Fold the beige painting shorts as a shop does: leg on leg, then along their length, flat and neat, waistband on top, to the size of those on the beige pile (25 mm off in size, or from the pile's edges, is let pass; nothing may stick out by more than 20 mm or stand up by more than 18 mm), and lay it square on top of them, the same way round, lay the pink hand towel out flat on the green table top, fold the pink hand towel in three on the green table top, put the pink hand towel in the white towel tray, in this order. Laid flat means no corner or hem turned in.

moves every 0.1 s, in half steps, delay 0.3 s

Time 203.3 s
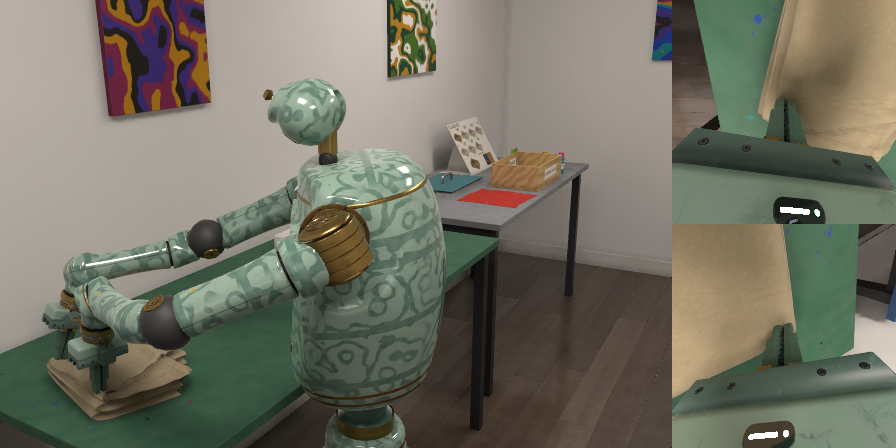C516 R328684611467593488435468431004e415620634 L364683574487598512569501572003e419620514

R506476496 L504472497500500500504
R508474493 L506470496
R510478494 L509470495500500500510
R517482484 L520470492
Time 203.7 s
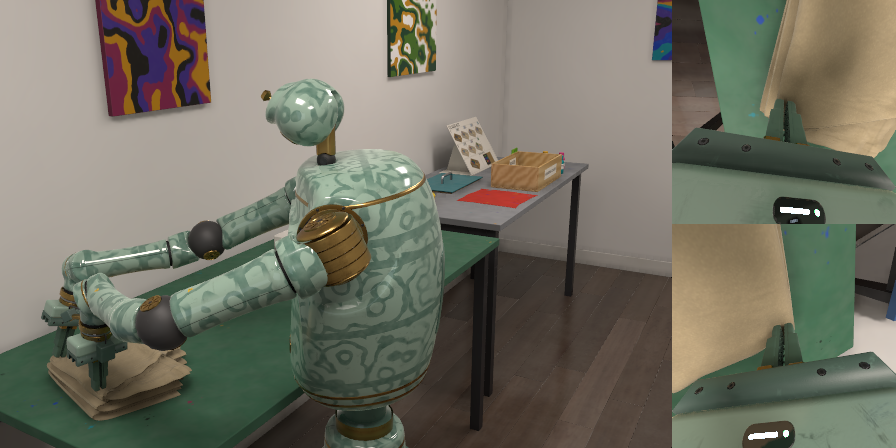C516 R328682611468594488434469432004e415621636 L364680573487599511569501572004e419619512

R526484473 L531472486500498500511
R535484464 L544474481
R540488457 L555476482498500499513
R540496457 L558480486
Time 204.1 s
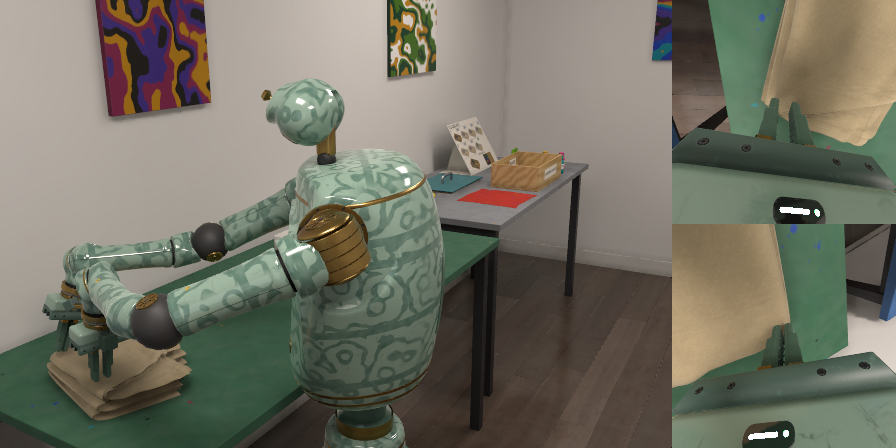C516 R331677608467594488434469432004e416623639 L367673572487598511569501572027e418617508

R537502460 L559484493501500498513
R533510465 L559488497
R529514467 L559492502499500497511
R522516477 L555494506
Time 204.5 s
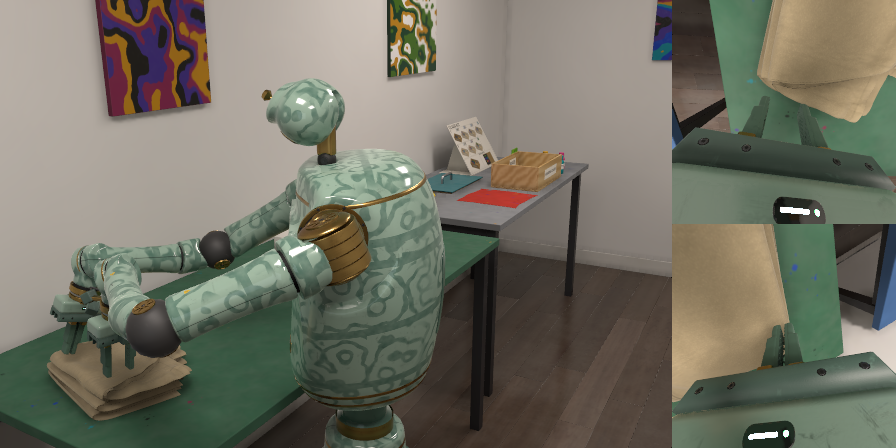C516 R339676599467594489434469432004e419628641 L379668568486598511569501573052e419615498

R513516486 L549496508500500500512
R508518493 L542498509
R504518495 L538500509500500500508
R503518499 L533500509
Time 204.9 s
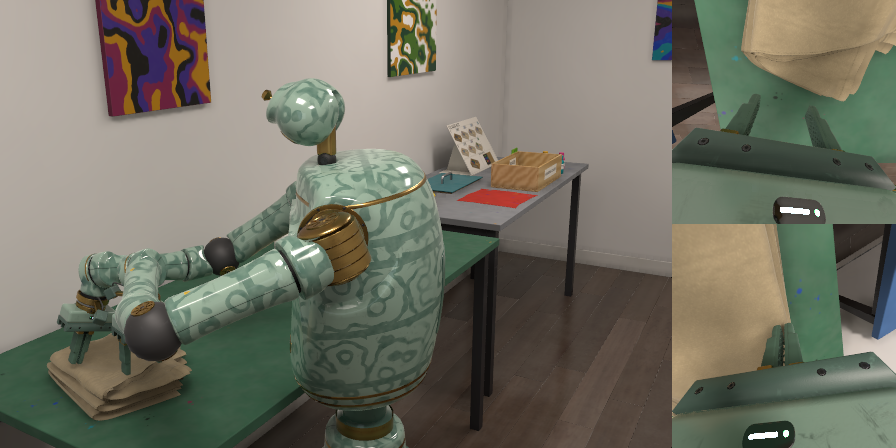C516 R345679593467594489434469432004e422632640 L391666569487599511569501573075e420614493

R502518501 L529500509501502498506
R502518501 L524500509
R500516500 L520500510
R500512500 L511500505
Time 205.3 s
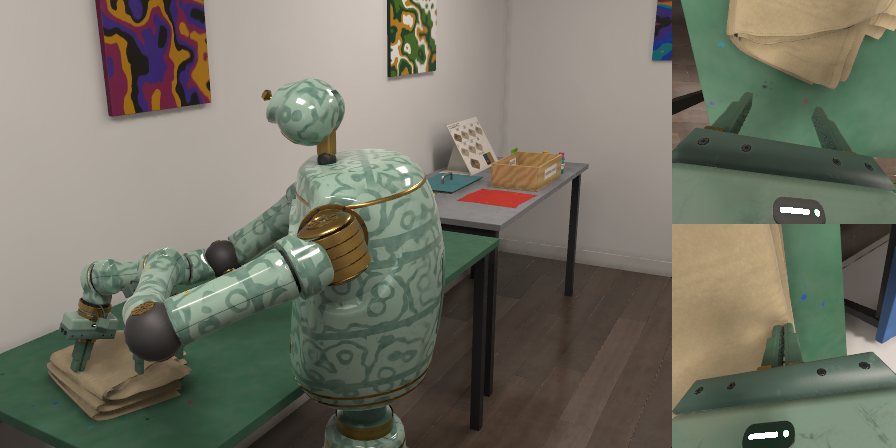C516 R346683592468594488434469432004e423634639 L399666570487598511569501573090e420614493

L504500502
hold
hold
hold
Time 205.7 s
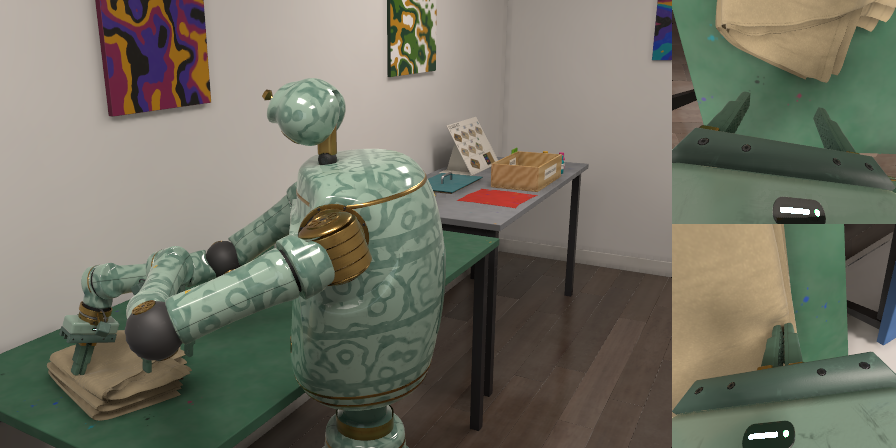C516 R346684592467594488434469432004e423634638 L402666572487599511569501572090e420614494

R501510503
hold
hold
R499510502
hold
R500512500
hold
R501510503
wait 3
R501496503 L504496506500498500504
R501482503 L507494512500498500508
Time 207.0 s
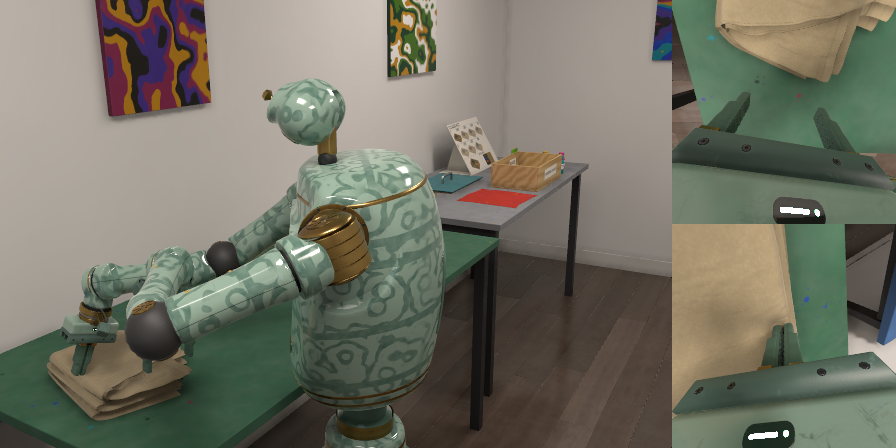C516 R346684592467594488434468432004e423634638 L402666572487599511569501572090e420614494

R501472503 L510494516
R503466504500500500505 L512492517499500502503
R505468507 L511494519
R507474508500500500511 L509498522499500502503
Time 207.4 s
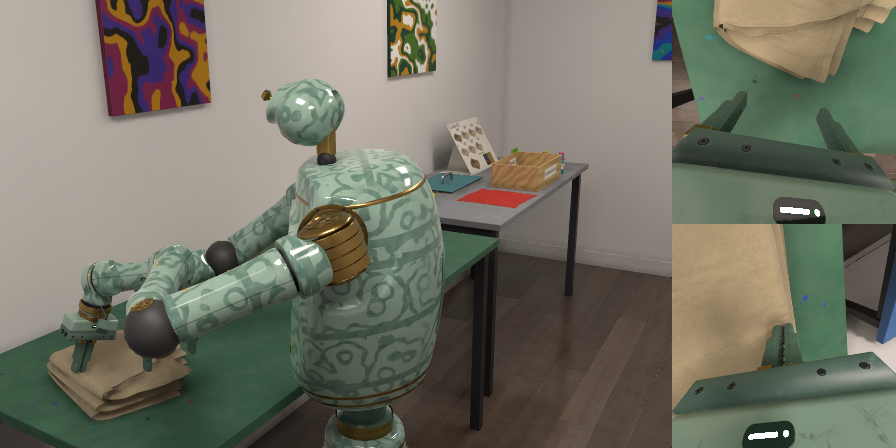C516 R346682592468594488434469432004e423634639 L403666574487599511569500573098e419614495

R514478518 L508500526496500503500
R525478532500500500514 L507500528496500503500
R536480546 L509502533496500505500
R544484557500500500515 L508504535496500505506
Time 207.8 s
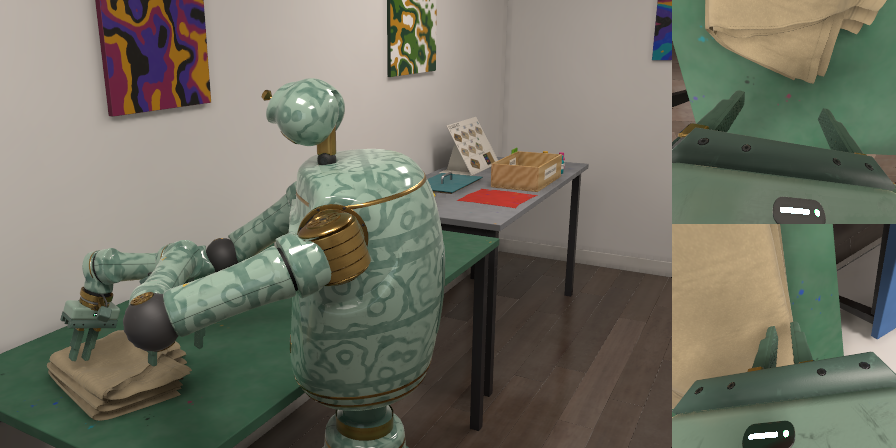C516 R347676593468594488434469432019e423633641 L406665578486598510569502573104e418613499

R549488564 L510504536496500505500
R551490569499500497511 L509502537496500505500
R549494570498500499500 L508502539497502505500
R545498568496500503511 L508504539497502505500
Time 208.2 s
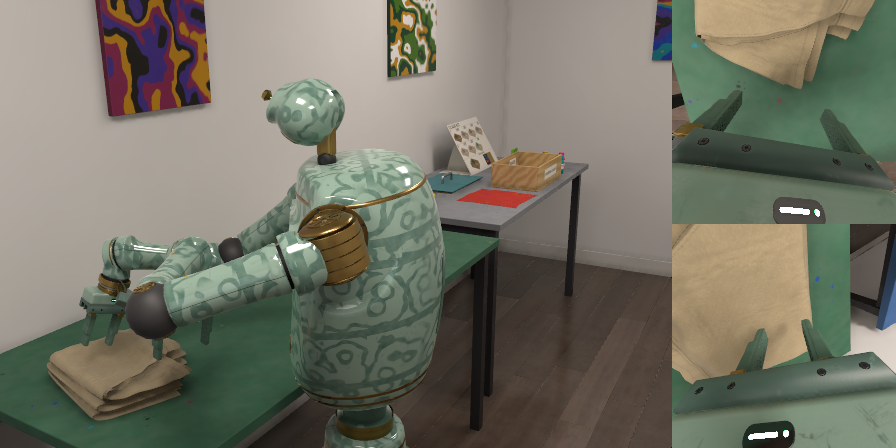C516 R355672604467594488434468432048e427636652 L407666585483598507568507573110e416612508

R544502565496500505500 L508504539496500505500e504504546
R542502565493500505510 L506504538496500505500
R540502566493500505500 L507504537497500505500
R539502563496500505509 L508504535497500505500
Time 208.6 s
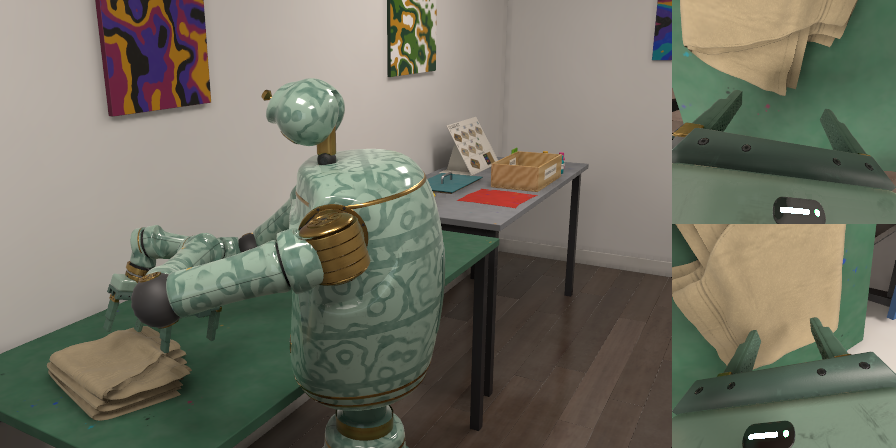C516 R366670619465593487435466432070e437639669 L409667594480598504569511572110e416611518

R536504559496500505500e559494553 L507504532496500505500
R533506556496500505507e558492546 L504504529
R530506552496500503500e553486541 L506504525498500504500
R528506549496500503506 L505504522498500504500
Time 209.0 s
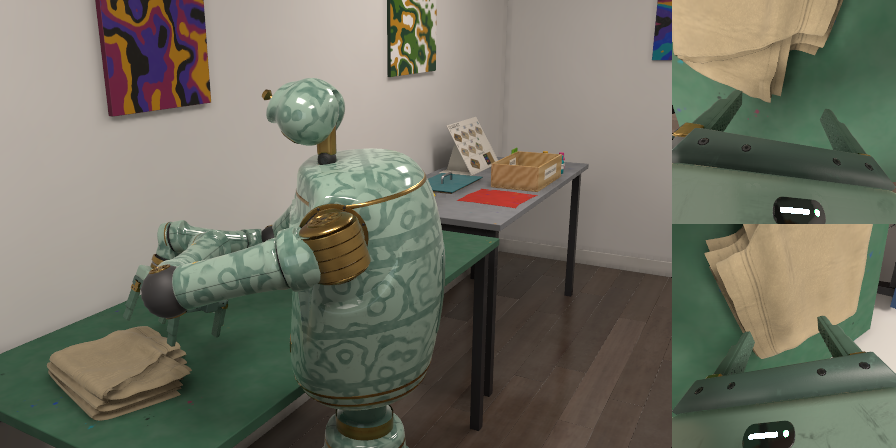C516 R374671634461591482436460434089e450638684 L410668602476597501568516572110e417611528

R524506543496500503500 L506504520498500504500
R519506538498500504504 L505502518
R518506533498500504500 L504502515499500502500
R517506530497500501504 L502502514497500501500
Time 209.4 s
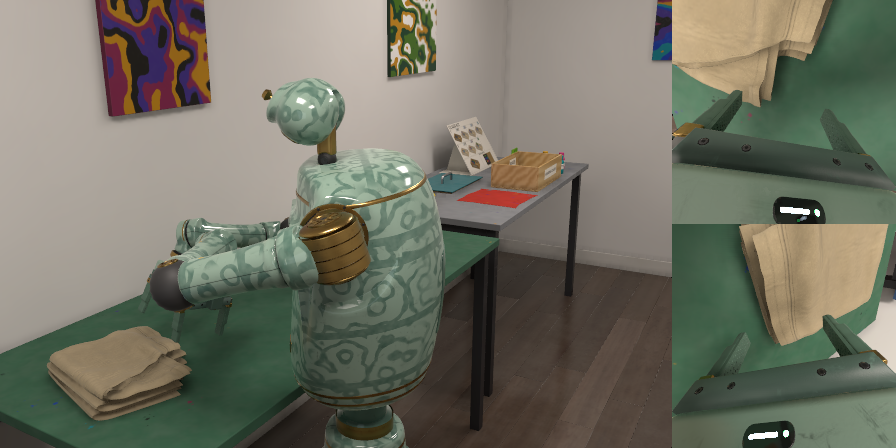C516 R381672645459589480437456435102e462635693 L411669608474597499567519571110e419611535

R516506527497500501500 L503502512
R513506524499500502500 L504502511499500502500
R506504514 L502500505
hold
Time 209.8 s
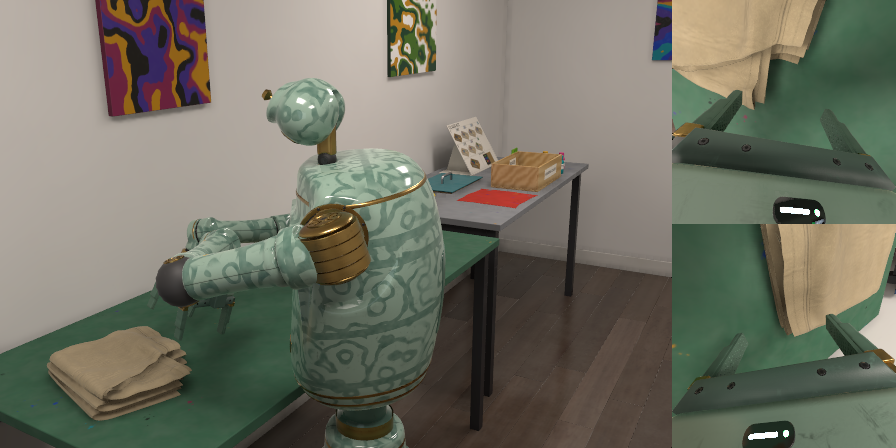C516 R385674652457588478438454436110e470631699 L412670611473596497567521571110e421611540

R500500500500500500500
hold
L500500500
L495500496504500497500
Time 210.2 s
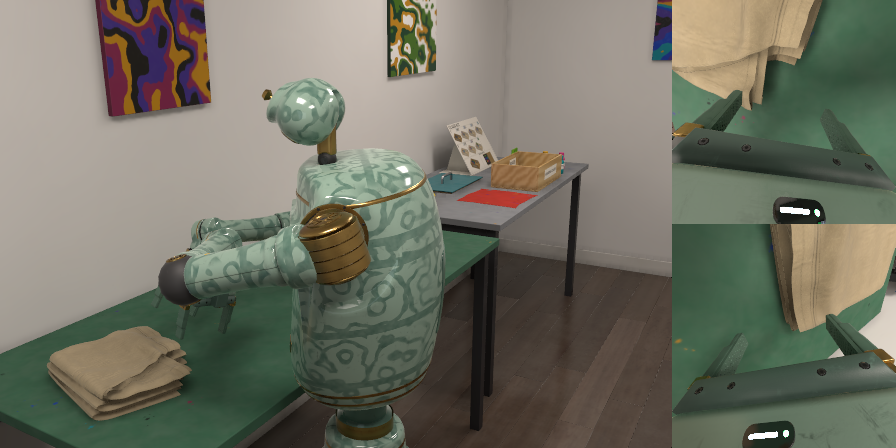C516 R386674655457587478439453436110e473629701 L412670613472596497567522571110e421611542

L490502493507502495496
L487504489509502491500
L485504489510500489493
L487508489513500486500
L487514489517500484497
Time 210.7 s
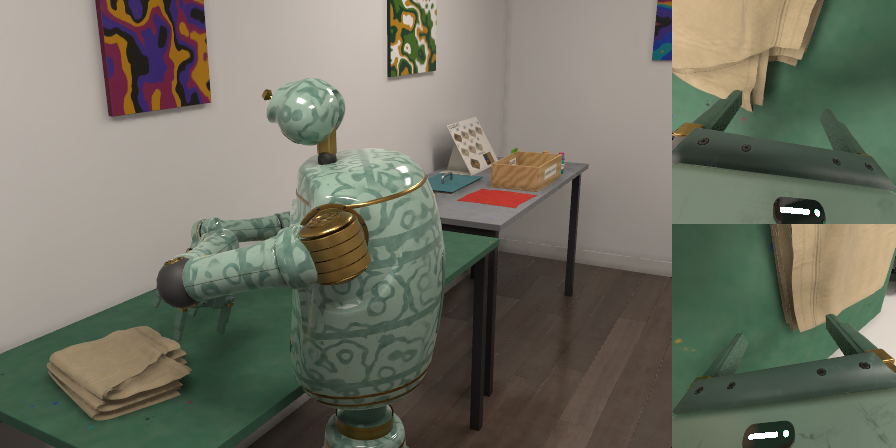C516 R386674655457587477439453436110e473629701 L411670612474597499568518571110e421612539

L490518493516500485500
L494522495512500488500
L499530497
L501538498501500498500
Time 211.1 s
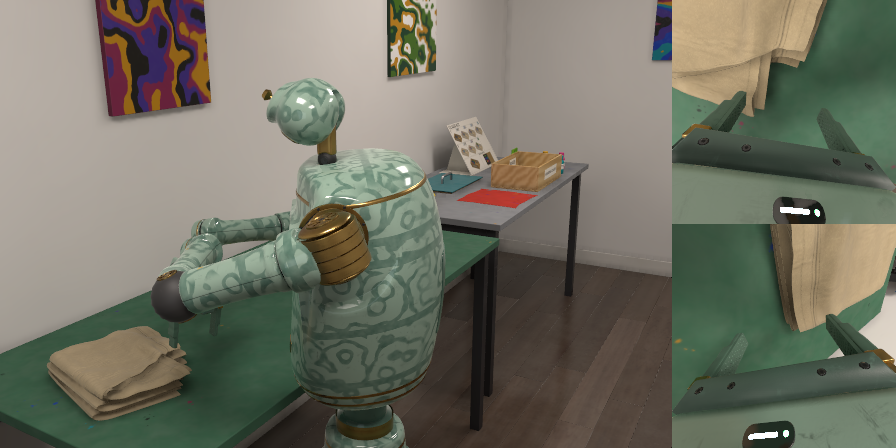C516 R386674655457587477439453436110e473629701 L408672610485598509569504572100e420616532

L501536498
L499528497
L501516498
L500504500
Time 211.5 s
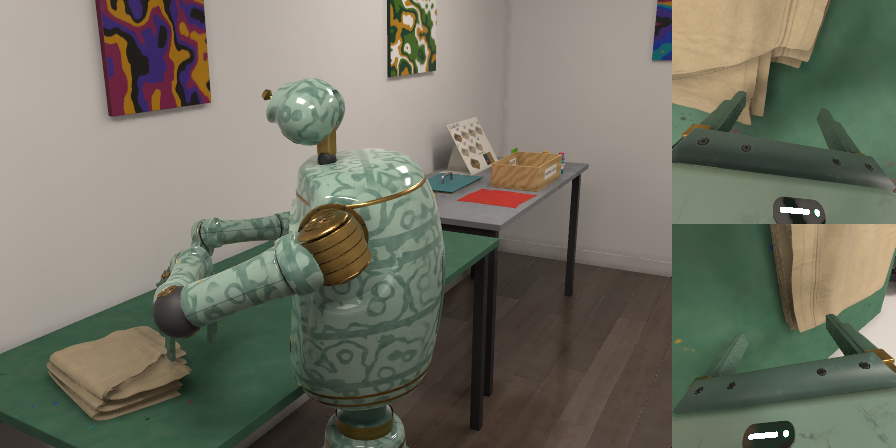C516 R386674655457587477439453436110e473629701 L407679609490598515569496572100e422622529

hold
hold
hold
L502502501
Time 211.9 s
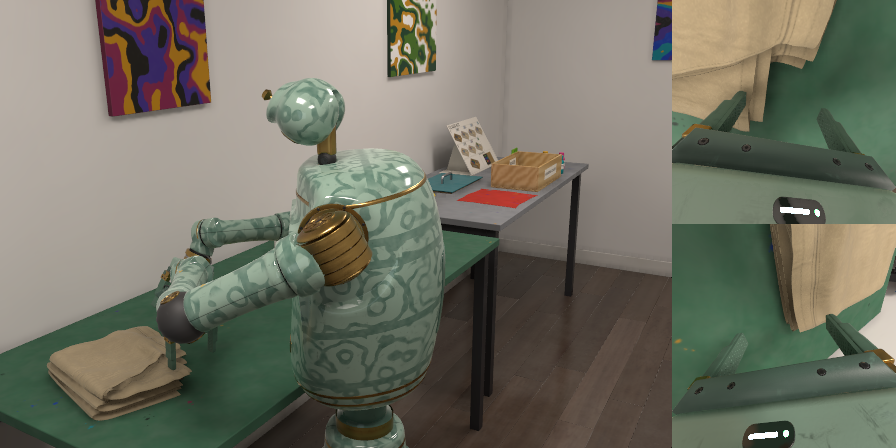C516 R386674655457587477439453436110e473629701 L406683609490598514569496572100e423624529

L502506501
L500508500
L501508498
hold
hold
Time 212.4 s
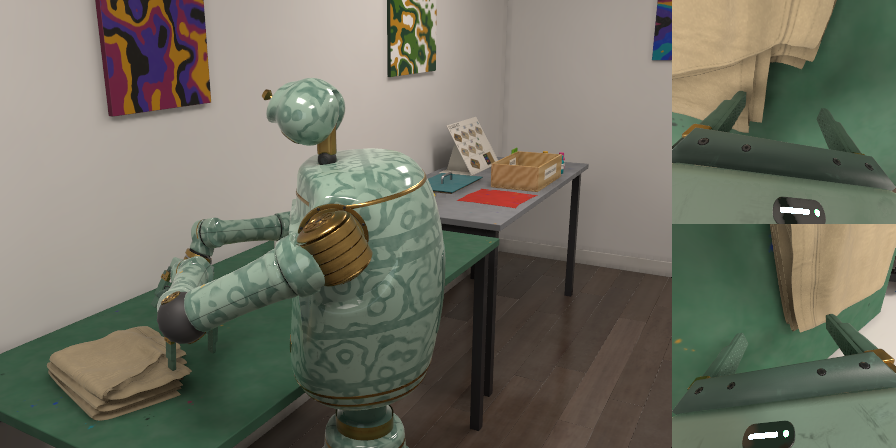C516 R386674655457587478439453436110e473629701 L406683609490598514569497572100e423624529

hold
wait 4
L502482501504500497500
L504462502504500497506
L508446506496500503500
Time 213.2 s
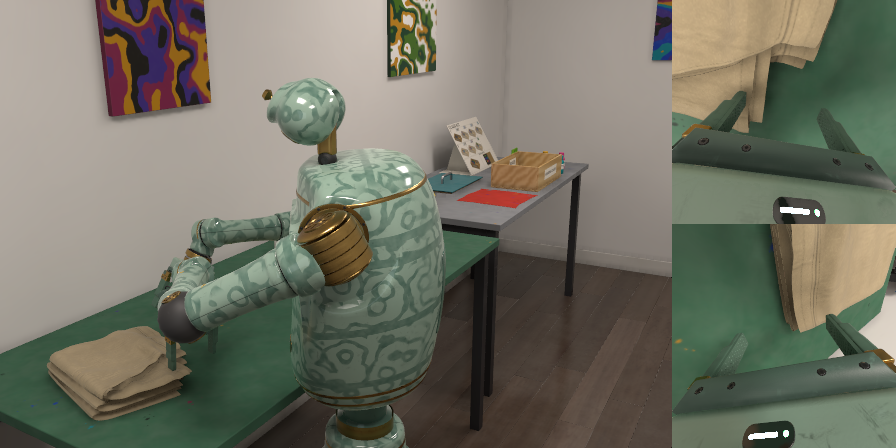C516 R386674655457587477439453436110e473629701 L406684609489598514569498572100e423624529

R503498499 L516440512489500510504
L524448518487500514500
L527464517489500513500
L517482510494500508500
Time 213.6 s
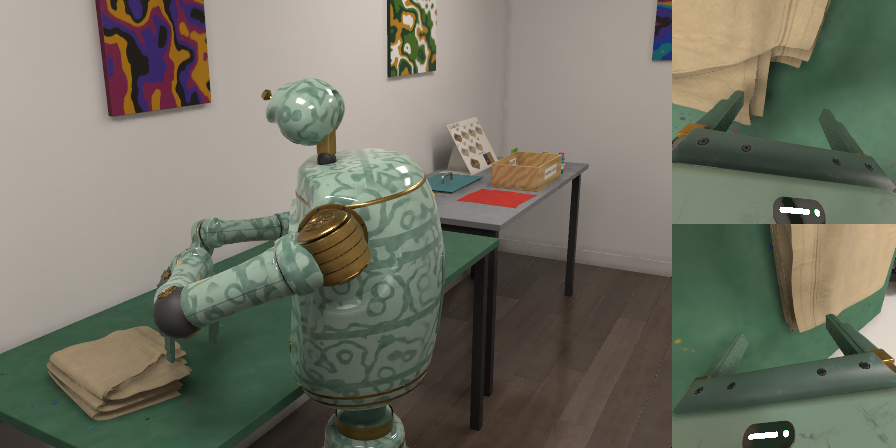C516 R386674655457587478439453436110e473629701 L407676609489598513569498572106e421620529

hold
hold
hold
R500482496501502498497 L500484496499500497500
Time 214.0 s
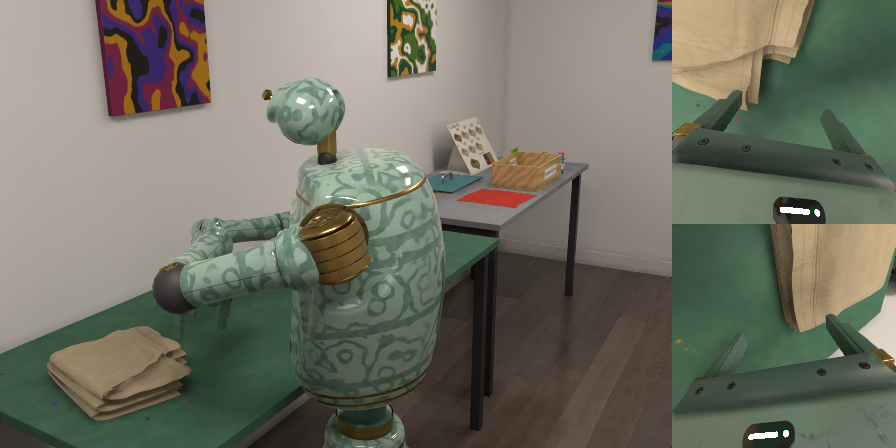C516 R386674655457587477439453436110e473629701 L412668613480598506569510572110e420613537

R497462492503502495494 L498468490499500497494
R494450486503502493500 L494460486499502497500
R491446482502504492500 L492458480498502495494
R488448474503506488500 L489458472498502495500
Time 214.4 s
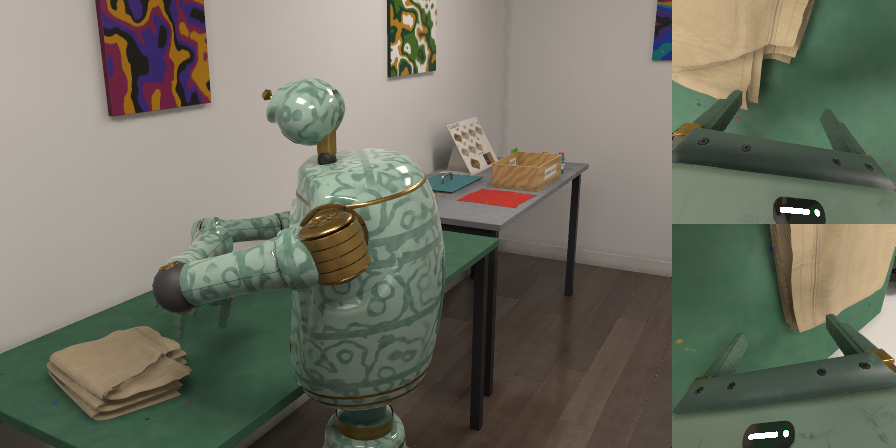C516 R386673655457587478438453437110e473628701 L412667612481598505569510572110e420612536

R483452465505508485500 L486460464498502495490
R477462456505510480481 L480470453497502492500
R473472445507512477468 L477478442496502489490
R467478435509514476500 L471484431496502489500
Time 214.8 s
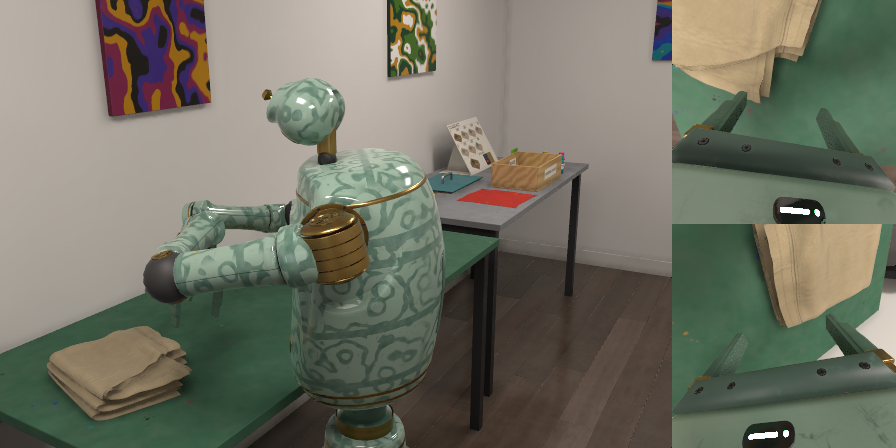C516 R384662651462591482433460438104e463625700 L410658608484599505570508571098e417606532

R462478426509514476490 L468484423496502489492e494498433
R461482424509512477500 L467488420496504489500
R462486426508512479493 L468492423498504490494
R466490433506510483500 L471494431497502492500
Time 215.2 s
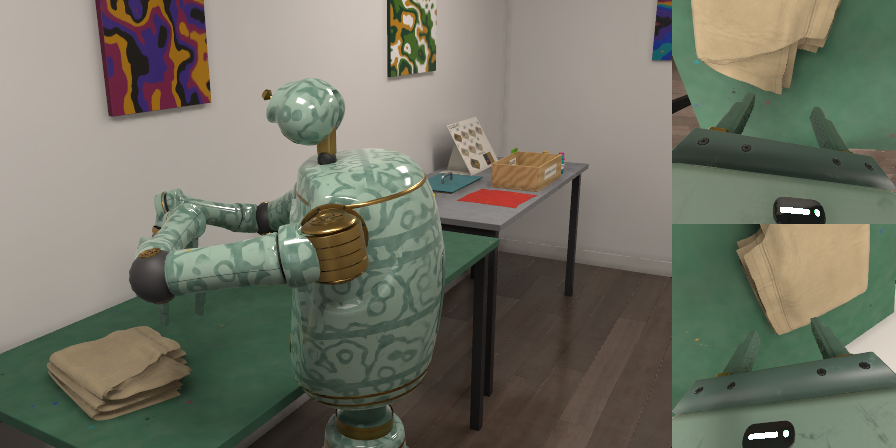C516 R377655639477597490422475443072e442623689 L405653595490600503572505569078e414602521

R469494439505508485495e448482424 L475496437496500494496
R473496449503508488500 L479498448498500495500
R480498459503506493500 L483498456498502495500
R489498477502502496500 L490500475
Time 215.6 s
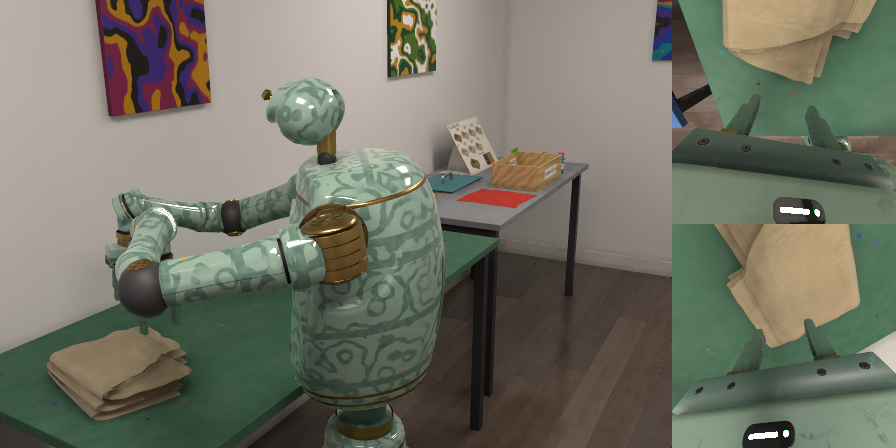C516 R369653623493600497414492449055e424617672 L397651578498600501574501567064e414602507

hold
L502498501
hold
hold
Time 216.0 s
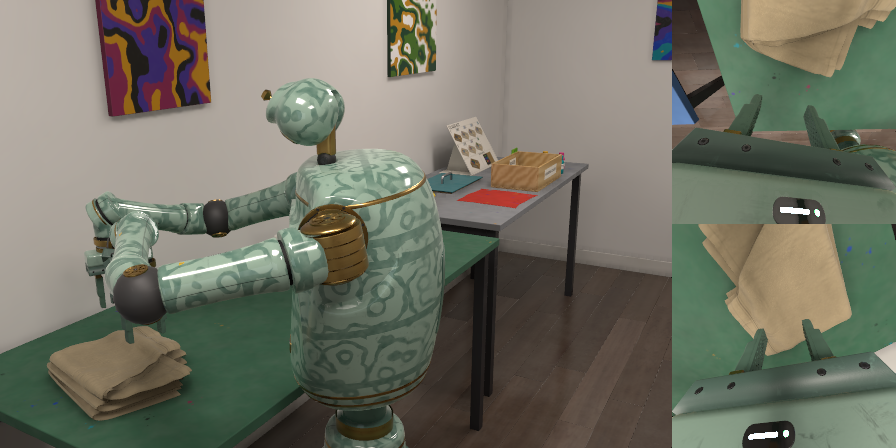C516 R364652614500600500412500453050e417614660 L393650569501600500574499567060e415601500

hold
B500499500
B499497498
B497494497
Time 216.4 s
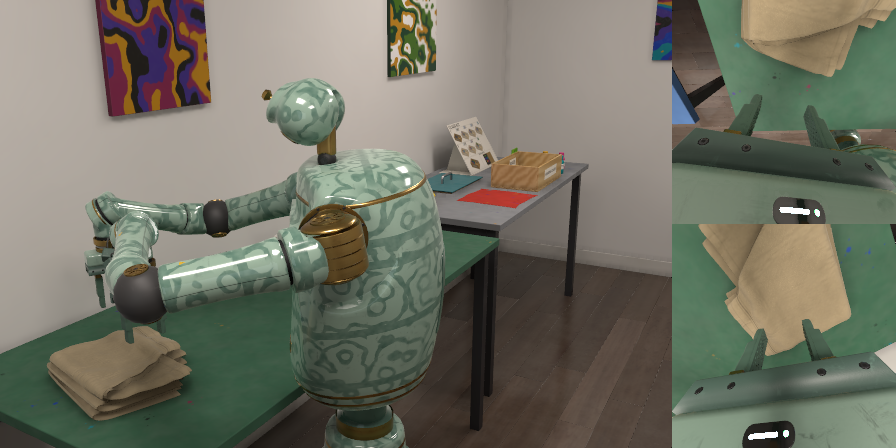C516 R364652614500600500412500453050e417614660 L393650569501600500574499567060e415601500

L502500501 B495491496
B494488494
B493485492
B492481491
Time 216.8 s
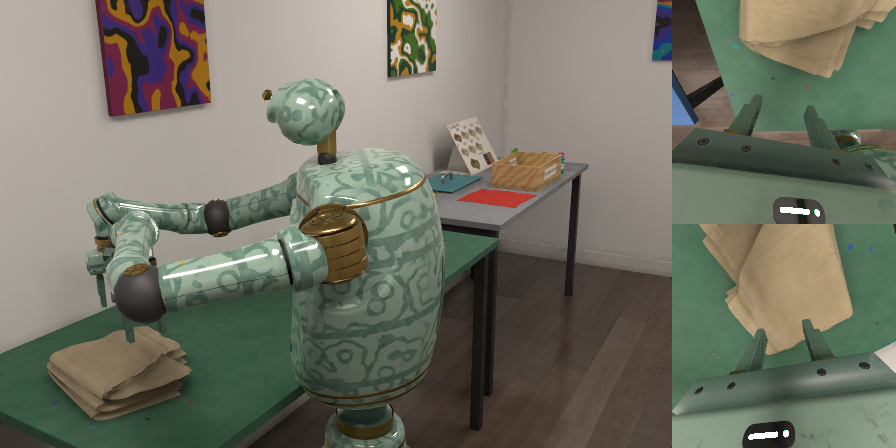C516 R365652616500600500412500453050e418614662 L394650571501600500575499567060e415601502

B491478489
B489476488
B487474487
R503498499 B486471485
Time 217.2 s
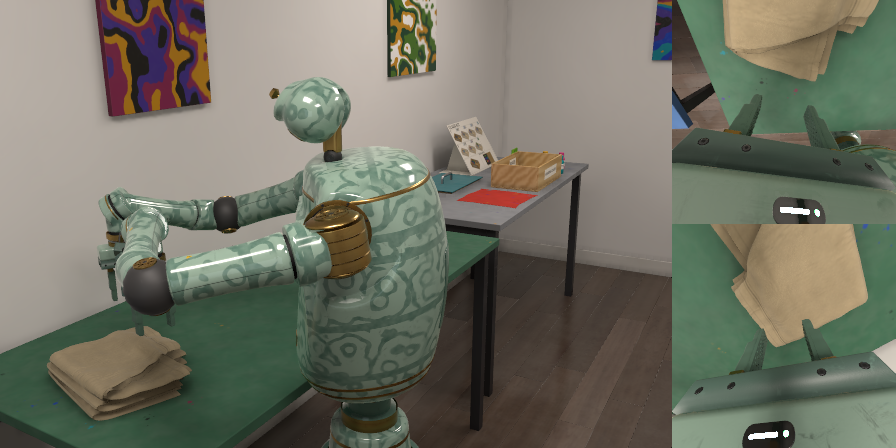C516 R368652626500600500411500455050e423614671 L396651580501600500576499565060e417601511

B485468484
B484466483
B483464482
B483462481
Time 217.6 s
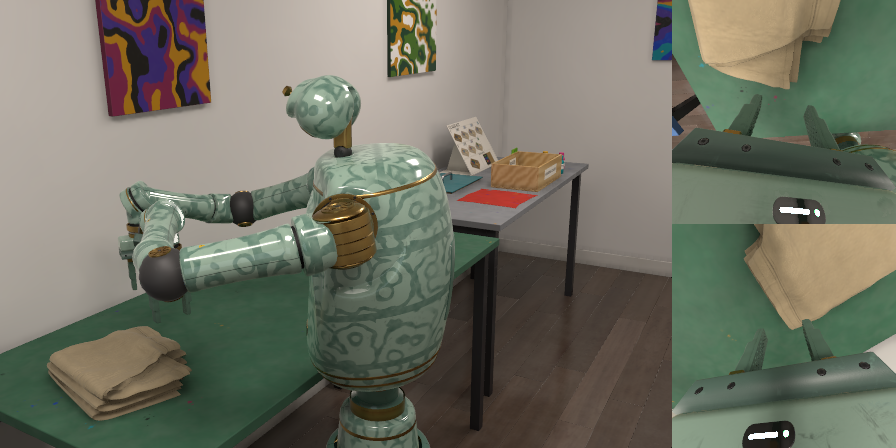C516 R376652643500600500409500459050e432614686 L402651596501600500579499562060e419601526

B482459480
B480458479
B479457478
B479455477
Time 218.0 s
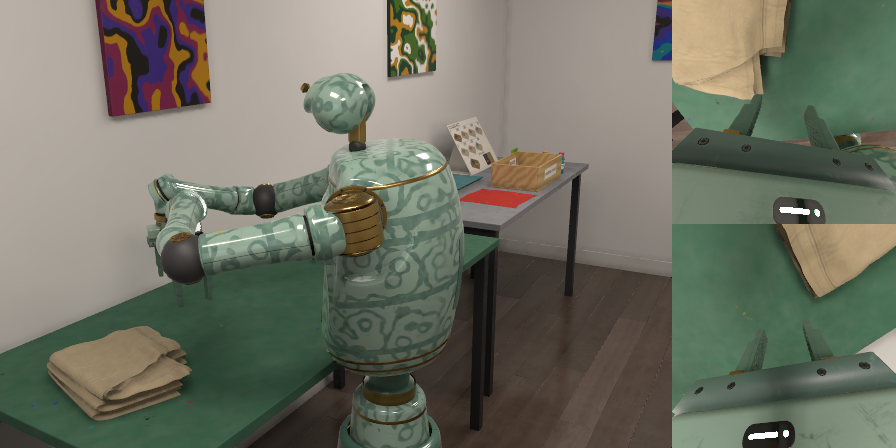C516 R387652667500600500407500464050e445614706 L410651618501600500582499557060e424601547

B478454477
B478453476
B477452476
B477451476
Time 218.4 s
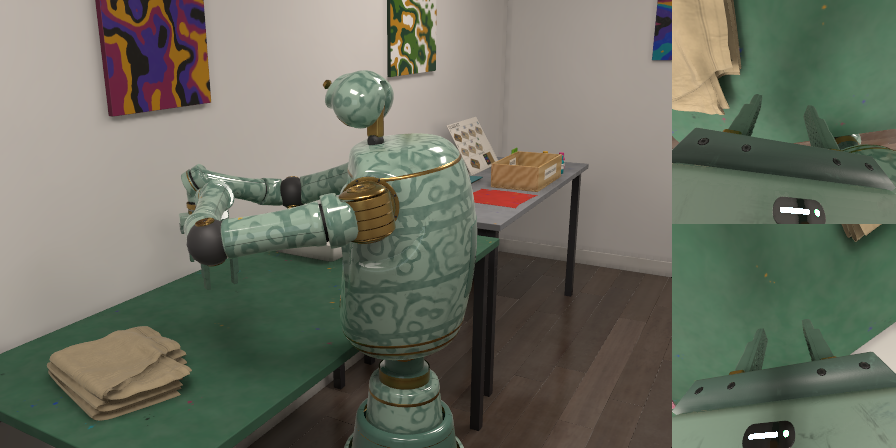C516 R402652694500600500404500470050e463614729 L422650644501600500586499551060e431601573

B477451476
B477451475
B476451475
B477451475
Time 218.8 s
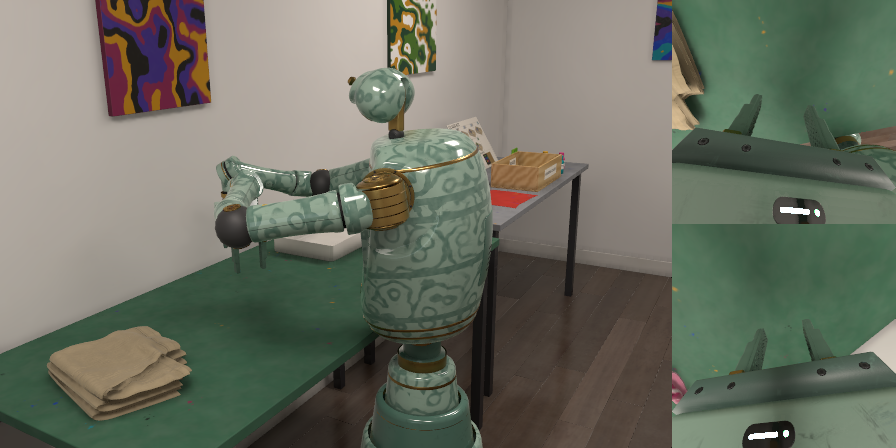C516 R421652723500600500403500478050e485614754 L437651672501600500589499545060e440601600

B477451476
B477452476
B477453476
B478454477
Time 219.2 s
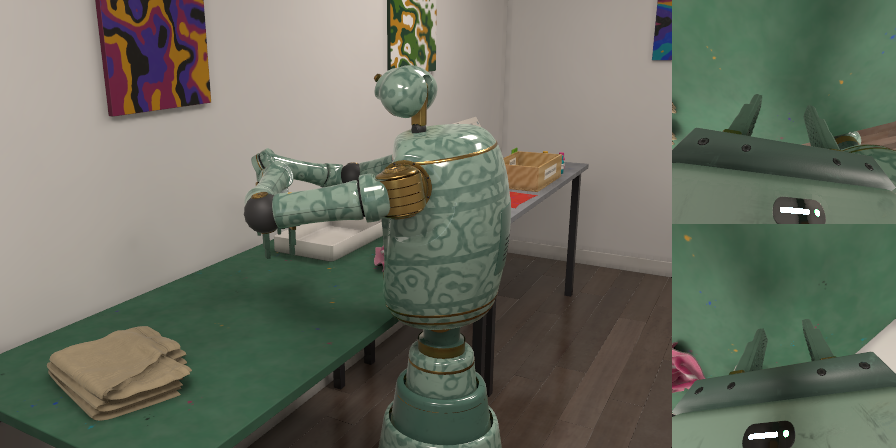C516 R443652751500600500401500485050e508614777 L455651699501600499593500538060e452601627

B479455478
B480456478
B480458478
B481459479
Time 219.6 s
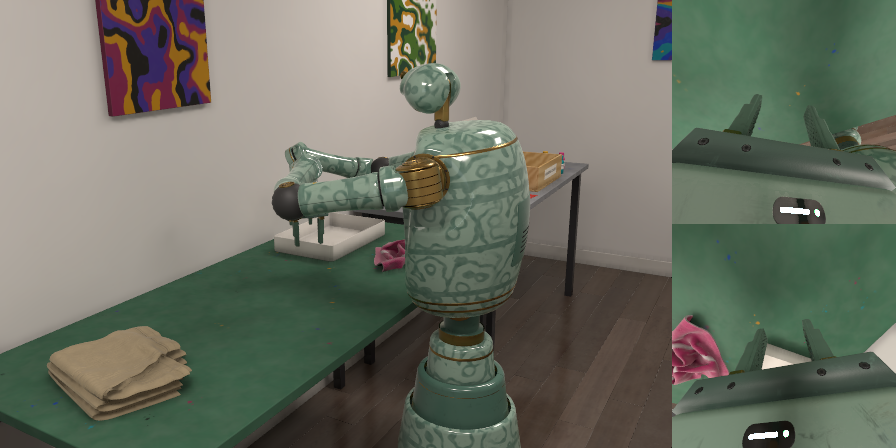C516 R466652777500600500400500493050e533614797 L474650724501600499595500531060e466601652

B482461481
B483463482
B484466483
B485468484
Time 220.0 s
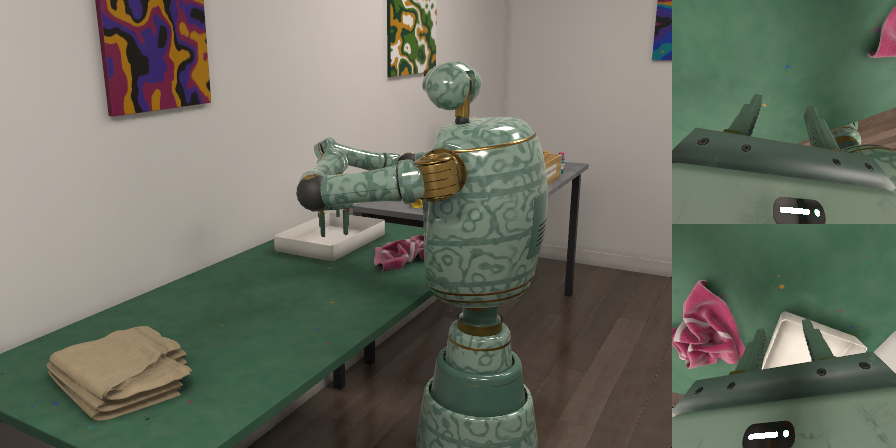C516 R488652798500600500400500499050e556614814 L493651745501600499597500524060e480601674

B486470485
B487472486
B488475487
B490478489
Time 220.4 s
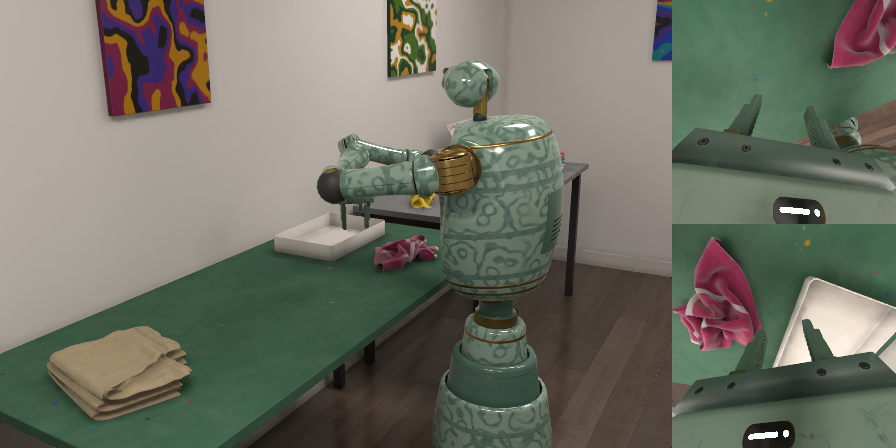C516 R507652815500600500400500505050e576614827 L509651761501600499598500519060e492601691

B491481491
B493484492
B494487493
B495490495
